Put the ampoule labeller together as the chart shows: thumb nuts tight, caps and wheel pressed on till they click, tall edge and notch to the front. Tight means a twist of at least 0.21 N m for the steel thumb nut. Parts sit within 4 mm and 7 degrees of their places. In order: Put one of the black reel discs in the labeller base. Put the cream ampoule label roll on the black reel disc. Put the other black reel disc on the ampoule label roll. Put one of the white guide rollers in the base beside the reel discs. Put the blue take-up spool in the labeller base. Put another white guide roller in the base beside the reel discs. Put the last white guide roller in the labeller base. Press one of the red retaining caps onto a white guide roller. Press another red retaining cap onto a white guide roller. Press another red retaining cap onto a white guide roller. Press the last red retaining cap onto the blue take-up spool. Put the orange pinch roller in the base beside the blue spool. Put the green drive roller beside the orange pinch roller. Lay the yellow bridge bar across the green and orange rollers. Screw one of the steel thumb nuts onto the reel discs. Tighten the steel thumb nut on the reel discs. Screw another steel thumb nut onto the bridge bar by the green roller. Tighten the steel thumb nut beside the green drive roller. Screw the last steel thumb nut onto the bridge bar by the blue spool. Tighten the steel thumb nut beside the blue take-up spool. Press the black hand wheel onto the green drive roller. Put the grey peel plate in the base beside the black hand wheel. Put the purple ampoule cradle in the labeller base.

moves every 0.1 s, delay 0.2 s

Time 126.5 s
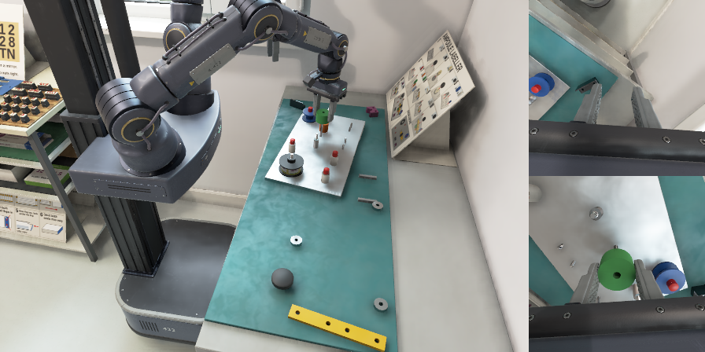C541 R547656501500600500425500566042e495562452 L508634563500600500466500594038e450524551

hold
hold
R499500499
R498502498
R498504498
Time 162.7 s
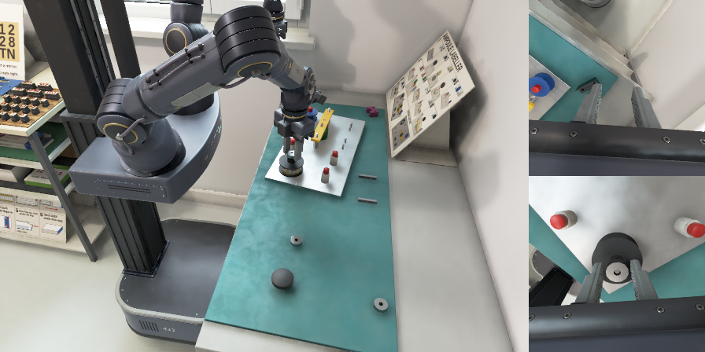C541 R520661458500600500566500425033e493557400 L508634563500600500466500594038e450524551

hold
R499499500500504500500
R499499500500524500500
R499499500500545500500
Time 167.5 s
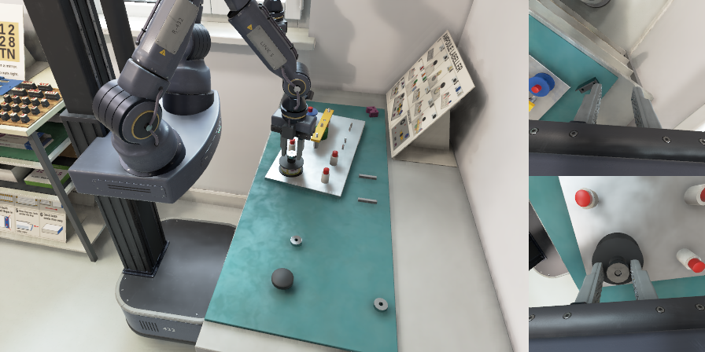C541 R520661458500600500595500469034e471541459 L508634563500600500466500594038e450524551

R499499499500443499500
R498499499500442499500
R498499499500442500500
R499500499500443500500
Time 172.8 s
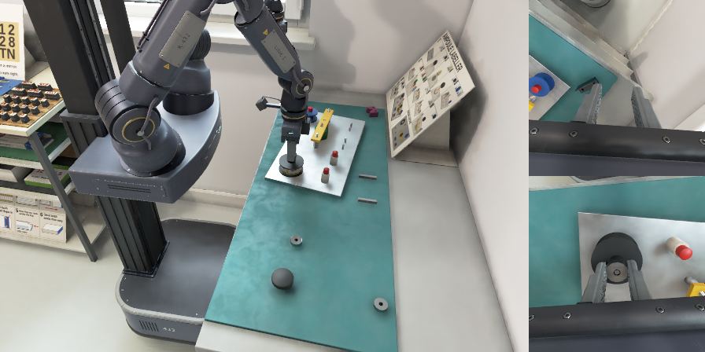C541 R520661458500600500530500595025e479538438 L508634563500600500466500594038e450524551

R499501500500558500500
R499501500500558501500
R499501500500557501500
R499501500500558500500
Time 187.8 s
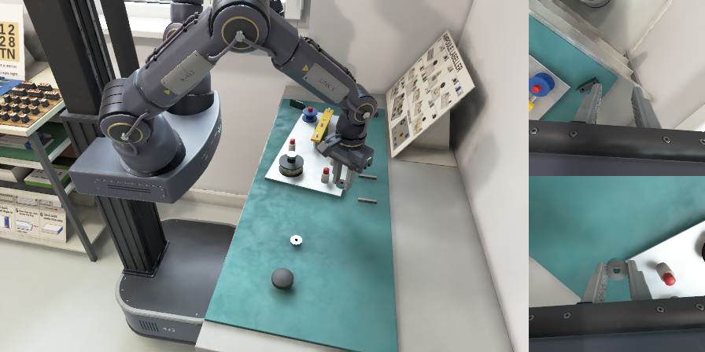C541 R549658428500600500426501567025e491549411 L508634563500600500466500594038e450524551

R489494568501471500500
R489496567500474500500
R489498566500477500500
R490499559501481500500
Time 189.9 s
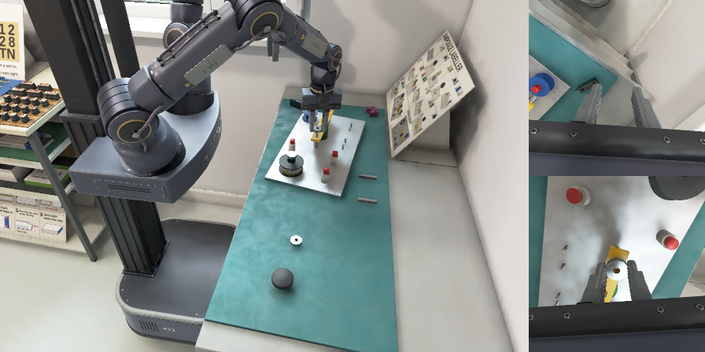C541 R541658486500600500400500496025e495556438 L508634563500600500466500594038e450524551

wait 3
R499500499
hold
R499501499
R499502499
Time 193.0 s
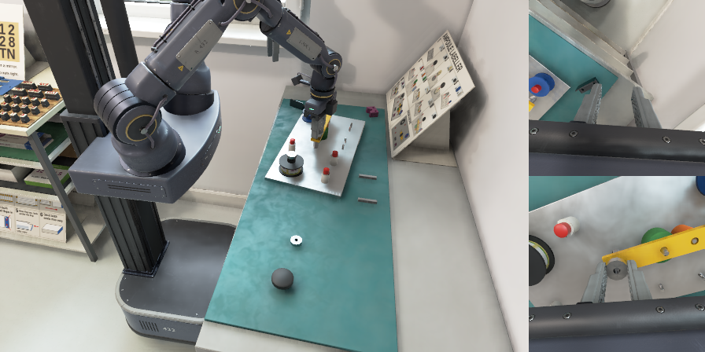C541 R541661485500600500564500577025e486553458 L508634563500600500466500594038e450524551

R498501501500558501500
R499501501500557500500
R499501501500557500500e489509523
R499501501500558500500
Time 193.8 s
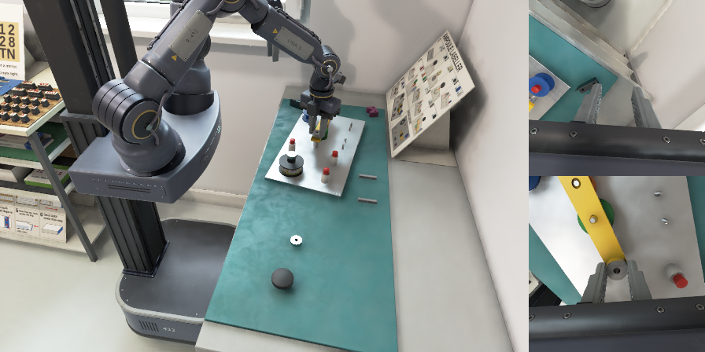C541 R540661485500600500570500428025e477557474 L508634563500600500466500594038e450524551

hold
R499498500
hold
R499499500500496500500
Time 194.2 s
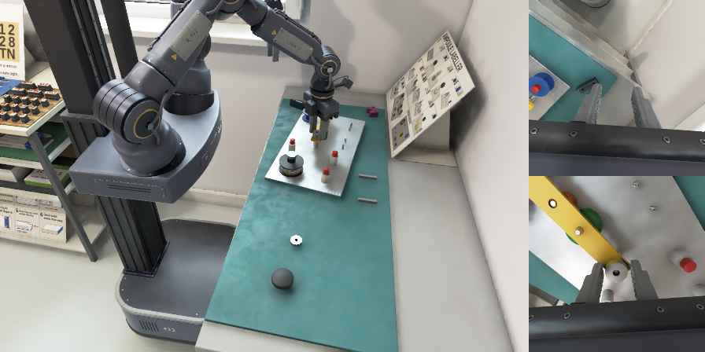C541 R541662485500600500553500416034e476559476 L508634563500600500466500594038e450524551

R499499499500476500500
R499499499500454500500
R499499499500443500500
R499499500500441500500
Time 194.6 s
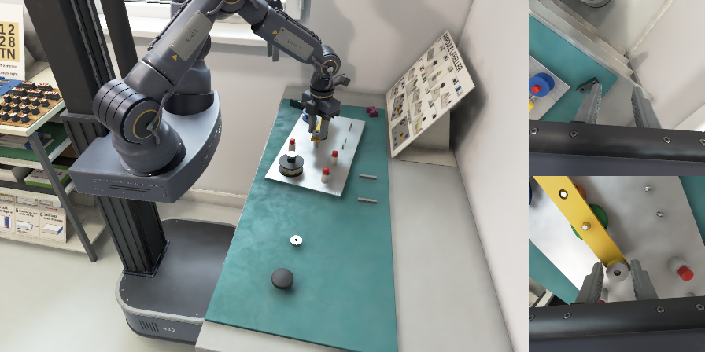C541 R541661486500600500571500430034e477559475 L508634563500600500466500594038e450524551

R499499499501441500500
R498499499501441500500
R499499499501441500500
R499499500500442500500
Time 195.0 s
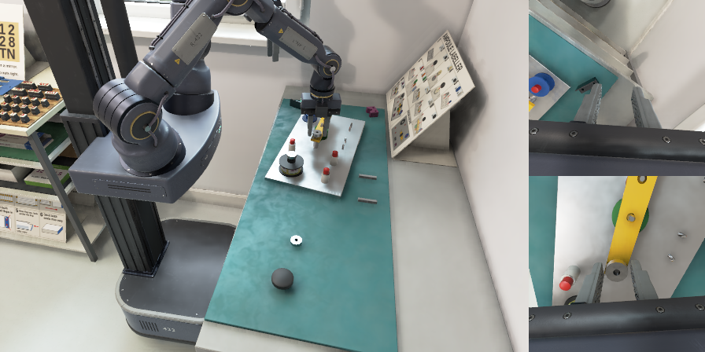C541 R541661485500600500600500509034e481555468 L508634563500600500466500594038e450524551

R499499499500441499500
R499499499500442499500
R499499499500442500500
R499500499500442500500
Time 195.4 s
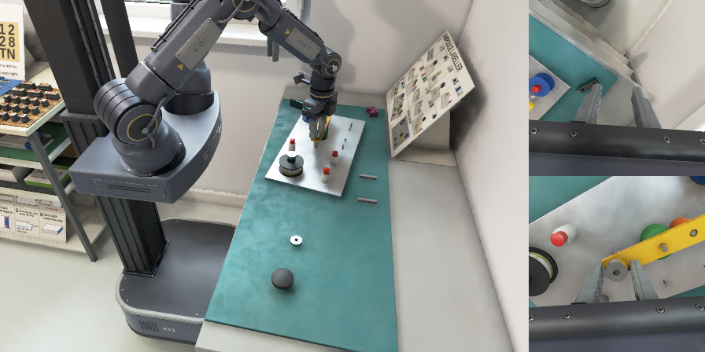C541 R541661485500600500558500582034e485554460 L508634563500600500466500594038e450524551

R499499499500442500500
R499499499500442500500
R499499499500442500500
R499499499501443500500
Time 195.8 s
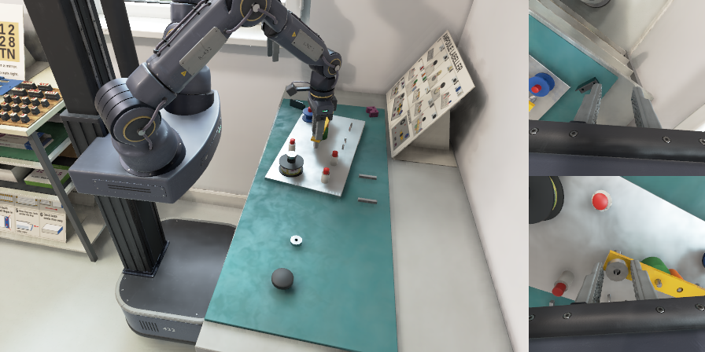C541 R541661485500600499475501597034e489554452 L508634563500600500466500594038e450524551

R499499499500442500500
R499500499500441500500
R499500500500441500500
R499499499500442500500
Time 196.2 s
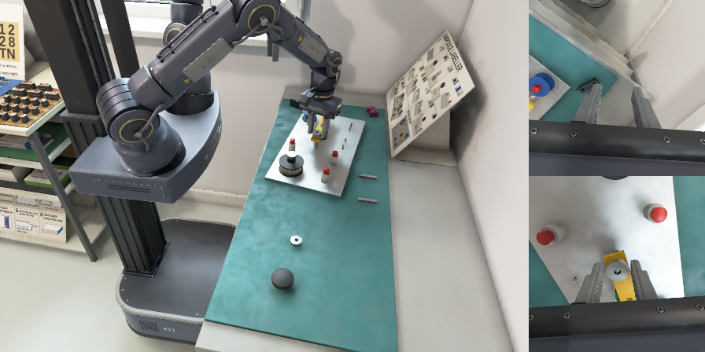C541 R541661485500600500411500545034e494555444 L508634563500600500466500594038e450524551

R499499499501441499500
R499499500501442500500
R499499500500441500500
R499499500500441499500
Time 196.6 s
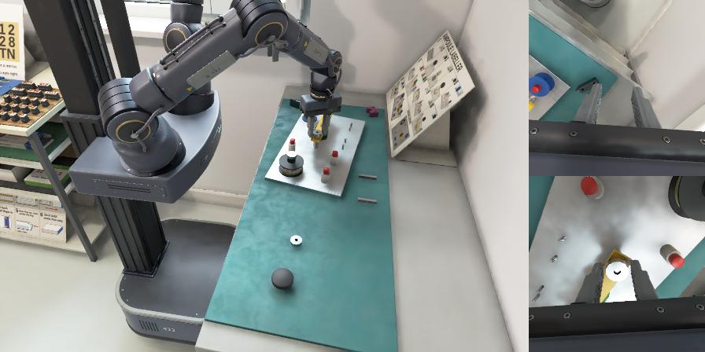C541 R541661485500600500408500462034e498559437 L508634563500600500466500594038e450524551

R499500499500441499500
R499500499500446500466
R499499499500466500500
R499499500501487500500
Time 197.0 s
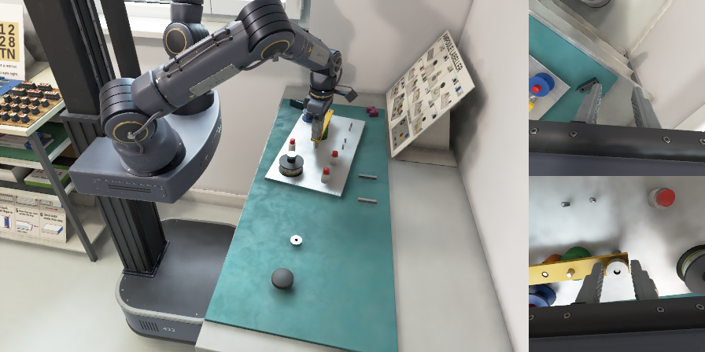C541 R541661485500600499468499405034e501563431 L508634563500600500466500594038e450524551

hold
hold
hold
R499499499500504500500
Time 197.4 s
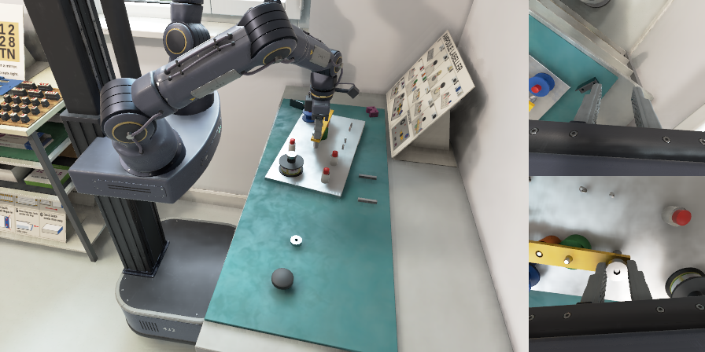C541 R541661485500600500489500401025e502564429 L508634563500600500466500594038e450524551

R499499499500524500500
R499500499500546500500
R499500500500555500500
R499500500500559500500
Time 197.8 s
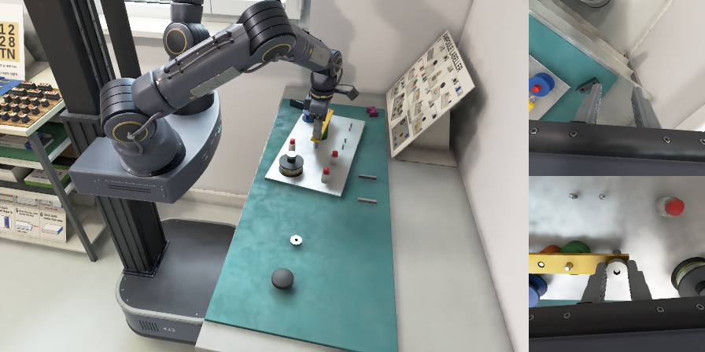C541 R541661485500600500466500406025e501564430 L508634563500600500466500594038e450524551

R499500500500559500500
R499500500500559500500
R499500500500559500500
R499500500500559500500
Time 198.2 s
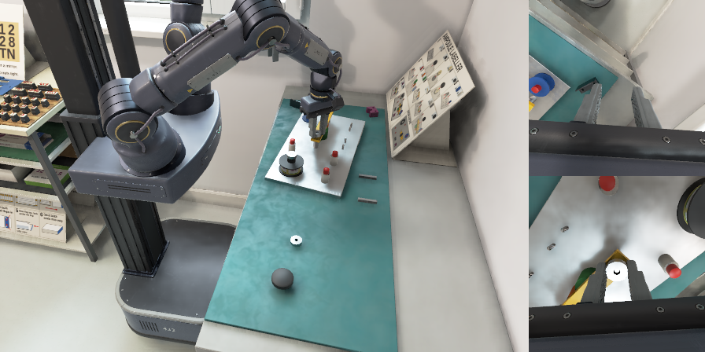C541 R541661485500600500407500464025e498559435 L508634563500600500466500594038e450524551

R499500500500559500500
R499500500500558500500
R499500500500558501500
R499500500500559501500
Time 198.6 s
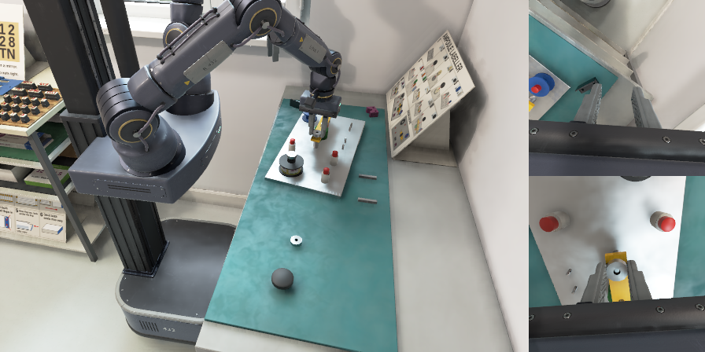C541 R541661485500600500412500548025e495556442 L508634563500600500466500594038e450524551

R499500500500559500500
R499500500500557500500
R499500500500559500500
R499500500500558500500
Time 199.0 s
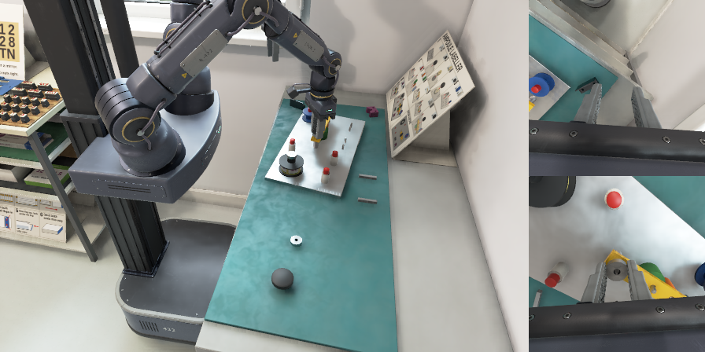C541 R541661485500600500479500598025e491554450 L508634563500600500466500594038e450524551

R499500500500559500500
R499500500500554500500
R499500500500535500500
R499500500500512500500
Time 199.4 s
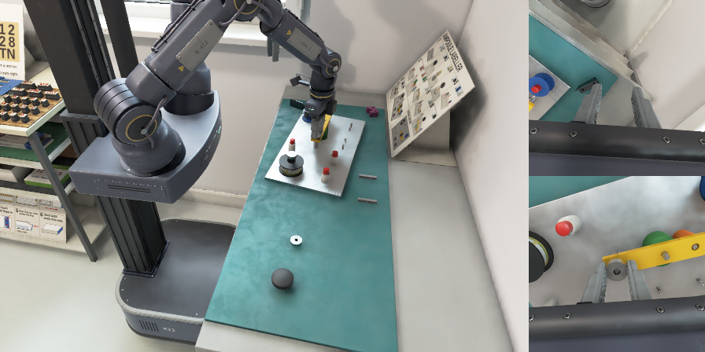C541 R541661485500600500560500580025e486553457 L508634563500600500466500594038e450524551

hold
hold
R499500499500523500500
R499500499500547500500
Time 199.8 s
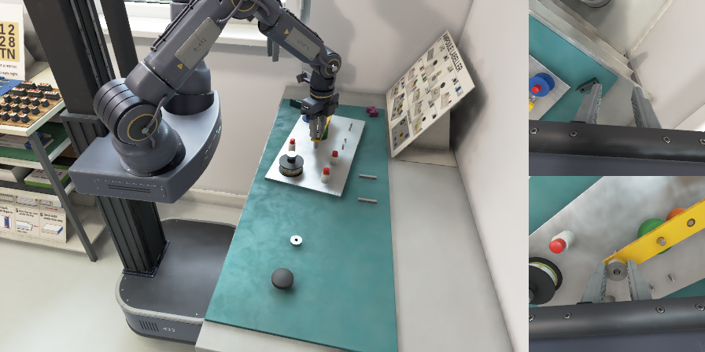C541 R541661485500600500575500566025e485554460 L508634563500600500466500594038e450524551

R499500499500558500500
R499501499500558500500
R499501499500558500500e490509522
R499501499500559500500
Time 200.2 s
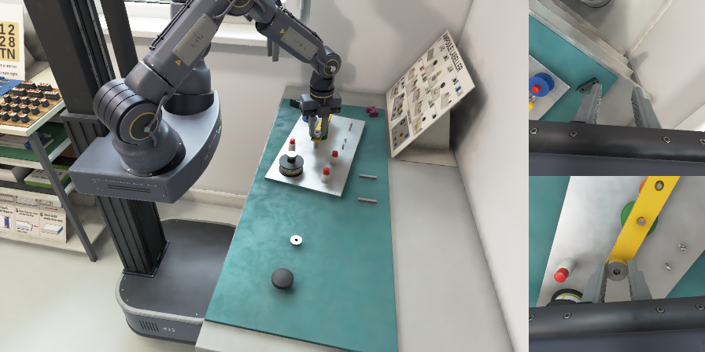C541 R541661485500600500600500506025e482555465 L508634563500600500466500594038e450524551

R499501499500558500500
R499501499500554501514
R499501499500535500509
R499501499500513500500
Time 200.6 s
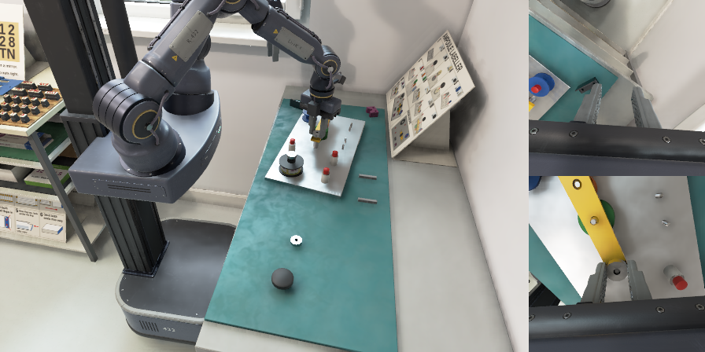C541 R541661485500600500570500429025e477558474 L508634563500600500466500594038e450524551

hold
hold
hold
R499499499500495500500
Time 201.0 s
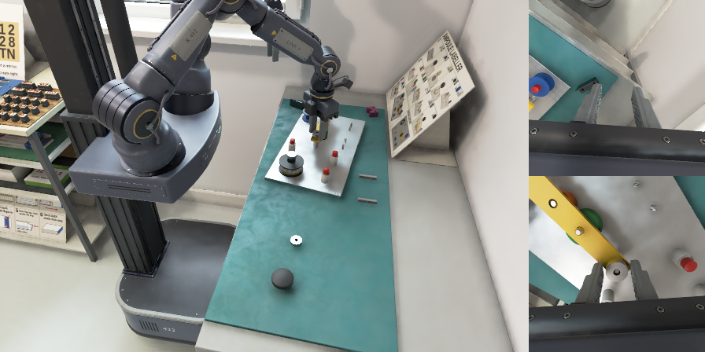C541 R541662485500600500553500415034e476559476 L508634563500600500466500594038e450524551

R499499499500476500500
R499499499500454500500
R499499499500444500500
R499499500500442500500
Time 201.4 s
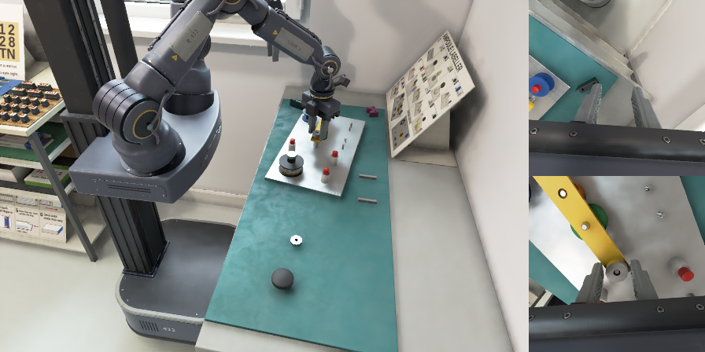C541 R541662485500600500572500431034e477559475 L508634563500600500466500594038e450524551

R499498500501441500500
R499499499501442500500
R499499499501442499500
R498499499500441499500
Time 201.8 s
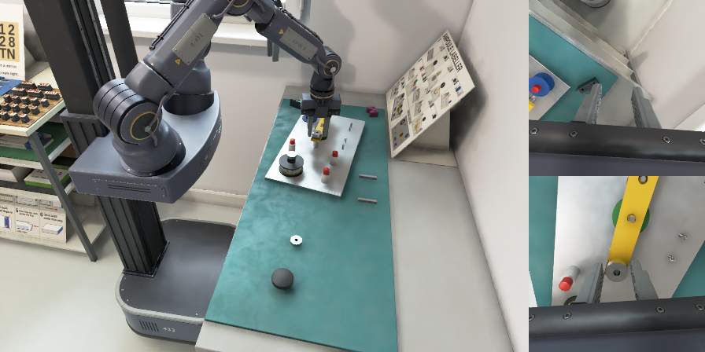C541 R541662486500600500600500509034e481556468 L508634563500600500466500594038e450524551

R498499499500441500500
R499499499500442500500
R500499499500443500500
R499499499500442500500
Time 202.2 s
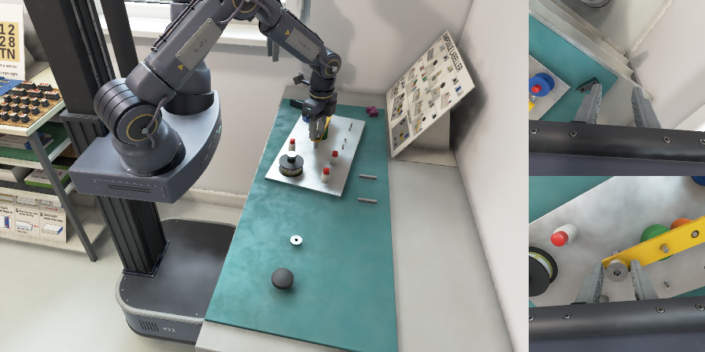C541 R540662485500600500557500582034e485554459 L508634563500600500466500594038e450524551

R499499499500442500500
R499499499501442500500
R499499499501443500500
R499499499500441500500
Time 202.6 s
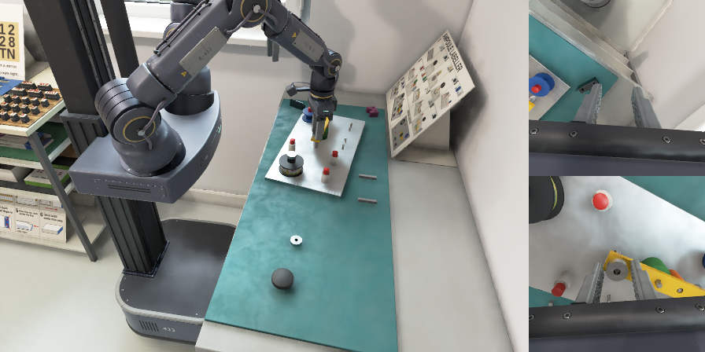C541 R541662485500600500476500597034e490554451 L508634563500600500466500594038e450524551

R499500500500442499500
R499500500500443499500
R499499499500442500500
R499499499500441500500
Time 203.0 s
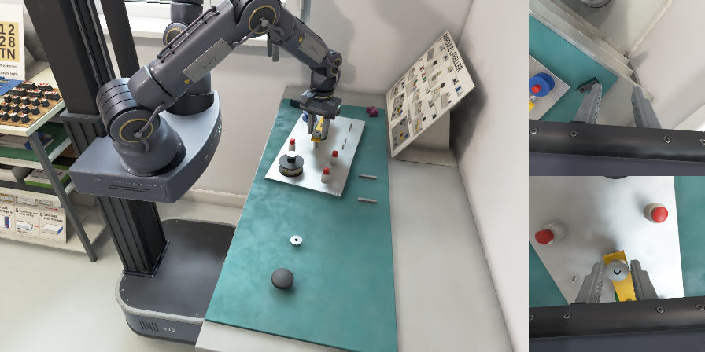C541 R541662485500600500411500545034e494556444 L508634563500600500466500594038e450524551

R499499499500441500500
R499499499500443500500
R499499500501442500500
R499500500501441500500
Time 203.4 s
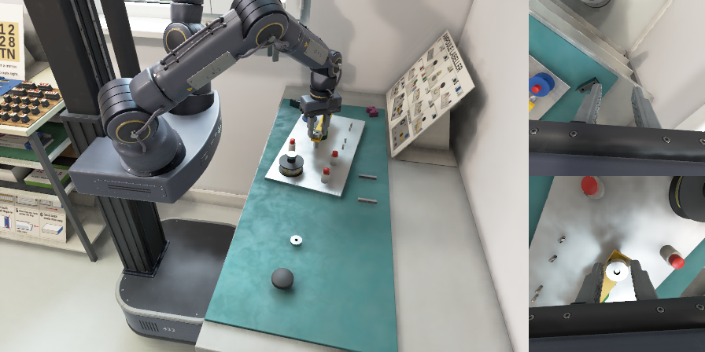C541 R541662485500600499408499462034e498559437 L508634563500600500466500594038e450524551

R499500499500442499500
R499499499500446499466
R499499499500466500500
R499499500501488500500
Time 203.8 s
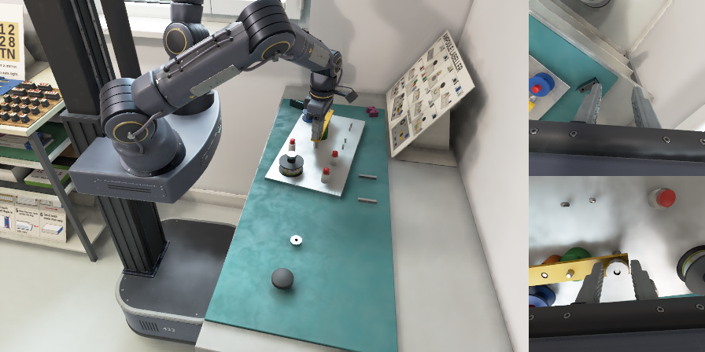C541 R541662485500600499469500405034e501563431 L508634563500600500466500594038e450524551

hold
R499499499500500500500
hold
R499500499500504500500
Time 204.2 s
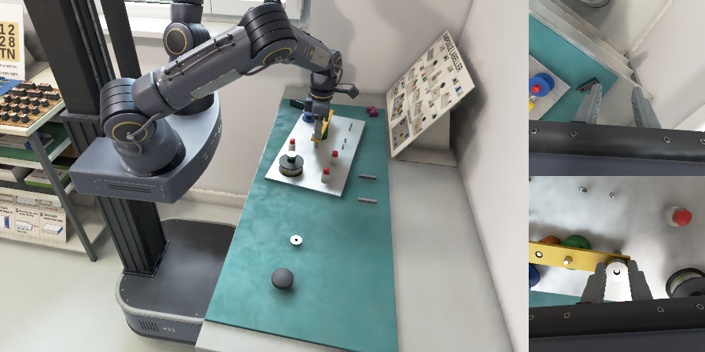C541 R541662485500600500489500401026e502565429 L508634563500600500466500594038e450524551

R499500499500524500500
R499500499500546500500
R499500500500556500500
R499500500500558500500
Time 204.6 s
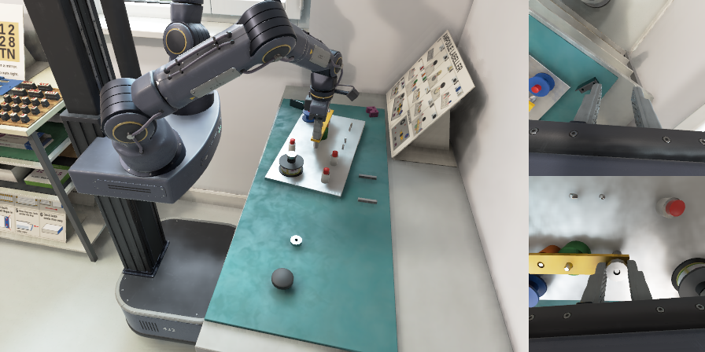C541 R541662485500600500466500406025e502564430 L508634563500600500466500594038e450524551

R499500500500557500500
R499500500500558500500
R499500500500560500500
R499500500500558501500
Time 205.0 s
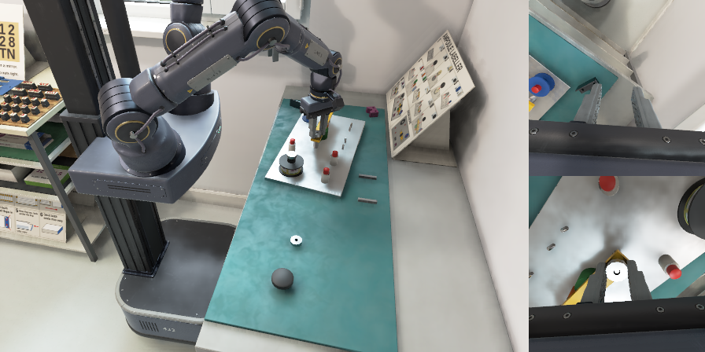C541 R541662485500600500407500464025e498560435 L508634563500600500466500594038e450524551

R499500500500559501500
R499500500500558501500
R499500500500558500500
R499500500500558500500
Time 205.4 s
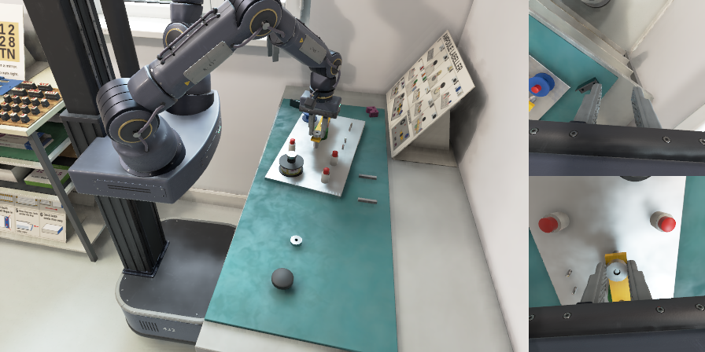C541 R541662485500600500412500548025e495556442 L508634563500600500466500594038e450524551

R500500500500558501500
R500500500500558501500
R500500500500558500500
R500500500500558500500
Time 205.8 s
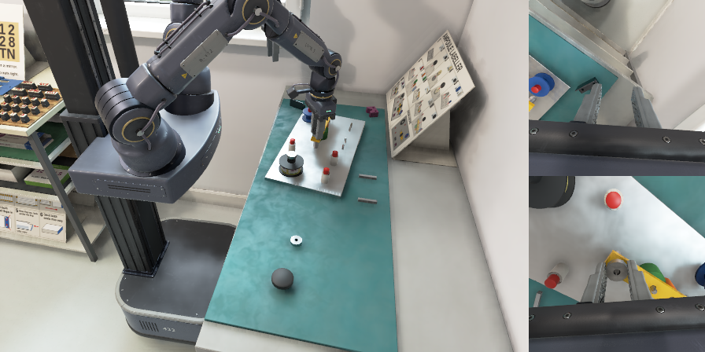C541 R540662485500600500479500598025e491554449 L508634563500600500466500594038e450524551

R500500500500558500500
R500500499500558500500
R500500499499559500500
R500500499499559500500
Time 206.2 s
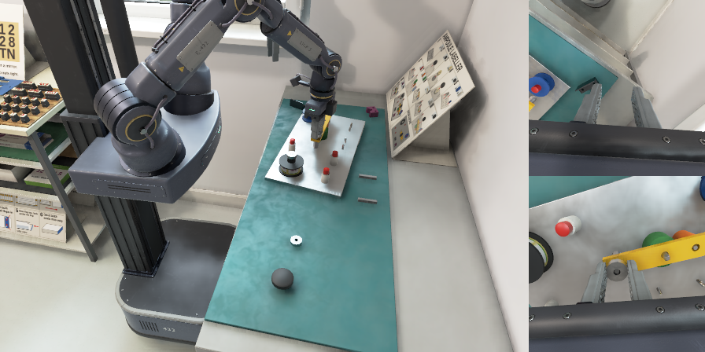C541 R540662485500600500560500580025e487554457 L508634563500600500466500594038e450524551

R500500499499559500500
R499500499499557500500
R499501499499559500500e488508523
R499501499500558500500
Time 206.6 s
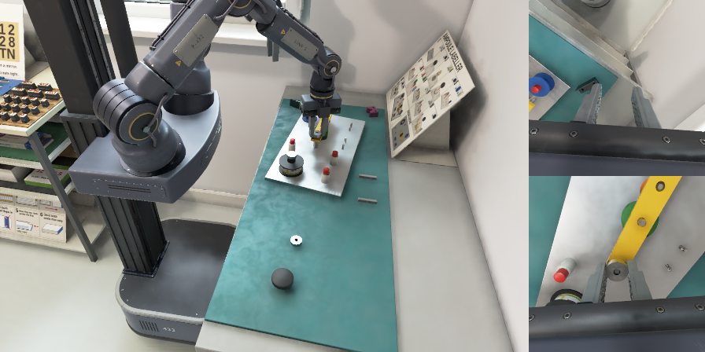C541 R541662486500600500600500506025e482555465 L508634563500600500466500594038e450524551

R499501499500559500500
R499501499499555500514
R499501499500535501509
R499501499500513500500
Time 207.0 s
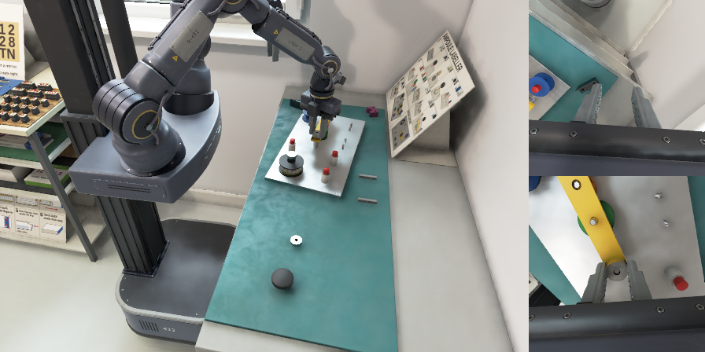C541 R541662486500600500570500429025e478558473 L508634563500600500466500594038e450524551

hold
hold
hold
R499499499500496500500
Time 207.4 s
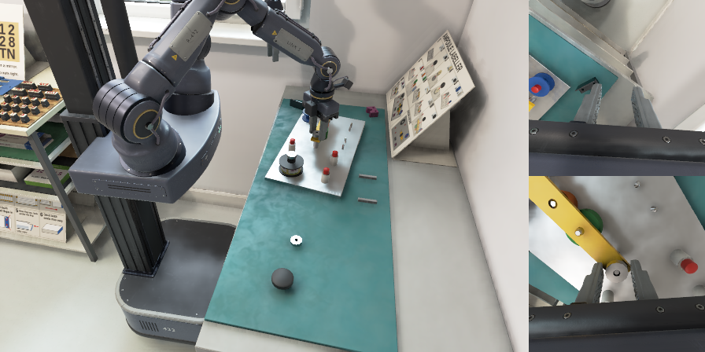C541 R541662485500600500554500416034e477559476 L508634563500600500466500594038e450524551

R499499499500476500500
R499499499500455500500
R499499500500444500500
R499499500500441500500
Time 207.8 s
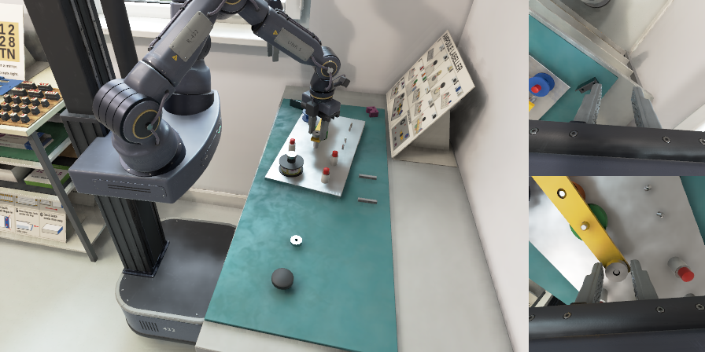C541 R541662485500600500572500430034e477559475 L508634563500600500466500594038e450524551

R498499499500442500500
R499499499501445500500
R499499499501465500500
R499499500
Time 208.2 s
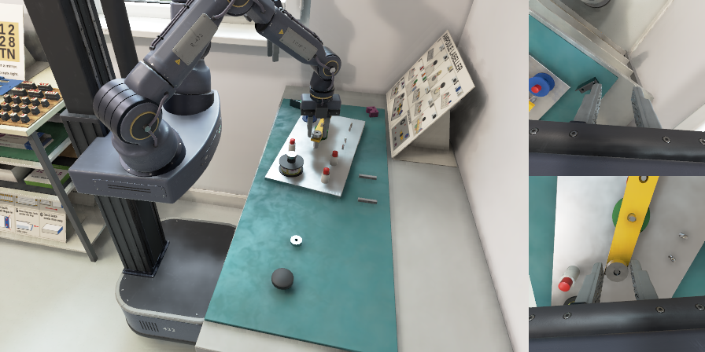C541 R541662485500600500600500509034e481556468 L508634563500600500466500594038e450524551

hold
hold
R499499499500476500500
R499499499500452499500
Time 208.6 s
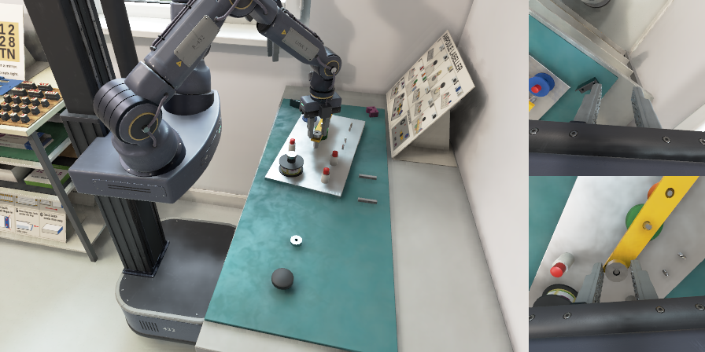C541 R541662486500600500596500529034e483555464 L508634563500600500466500594038e450524551

R499499498500442499500
R499499499500442500500
R499499499500443500500
R499499499500443500500
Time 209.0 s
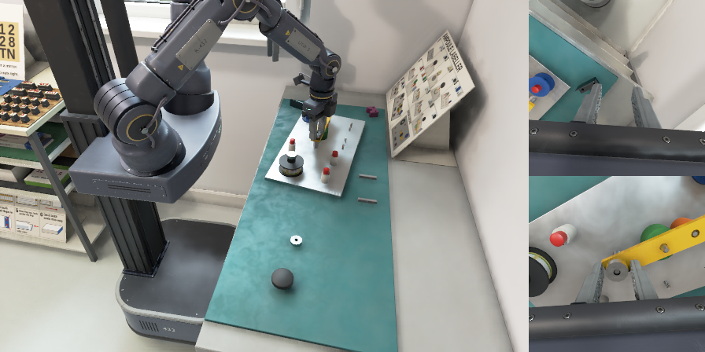C541 R541662485500600500557500582034e486554459 L508634563500600500466500594038e450524551

R499499499500442500500
R499499499501442500500
R499499499501441500500
R499499499500442500500
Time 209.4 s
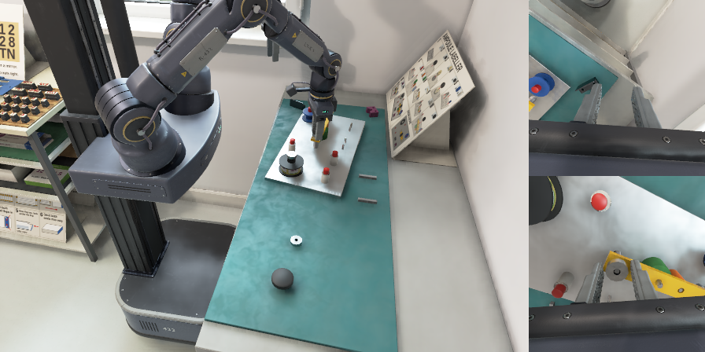C541 R541662485500600500476500597034e490554451 L508634563500600500466500594038e450524551

R499499500500442499500
R499500500500442499500
R499499499500441500500
R499499499500442500500
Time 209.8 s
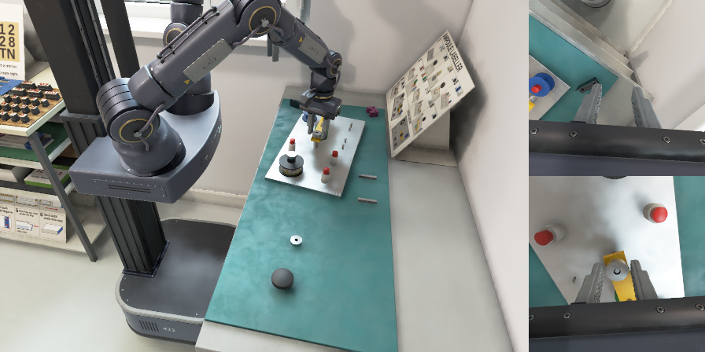C541 R541662485500600500410500545034e494556443 L508634563500600500466500594038e450524551

R500499499501442500500
R499500499500442500500
R499500499500443499500
R499499500501441499500
